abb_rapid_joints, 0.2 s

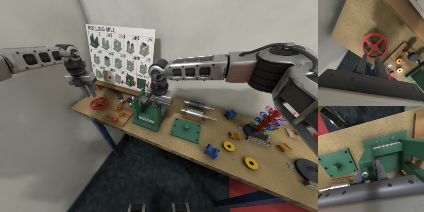R joints 94 11 -104 81 -84 78 -87, 467 -7 920, 0 0 -100, 41 91 0, 28. L joints 99 38 -116 52 -71 79 11, 575 356 941, 0 0 -100, 0 -100 0, 24. Torso joints 415. Base. Camera 122 -1 1292, 72 -1 -70, -1 -100 0
T_ROB_R: MoveAbsJ [94.4,11.4,-103.9,81.1,-83.5,77.8,-87.4], vmax, fine, tool0;
T_ROB_R: g_MoveTo 27.6;
T_ROB_L: MoveAbsJ [99.5,38.1,-116.5,52.4,-70.9,78.7,10.5], vmax, fine, tool0;
T_ROB_L: g_MoveTo 23.7;
Set_torso [415.3];
Set_base [0.0,0.0,0.0];

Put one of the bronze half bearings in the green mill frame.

T_ROB_R: MoveAbsJ [93.3,11.3,-104.5,81.0,-84.5,76.7,-87.3], vmax, fine, tool0;
T_ROB_R: g_MoveTo 17.6;
T_ROB_L: MoveAbsJ [99.5,38.1,-116.5,52.5,-70.9,78.7,10.5], vmax, fine, tool0;
Set_base [-0.3,-0.1,0.0];
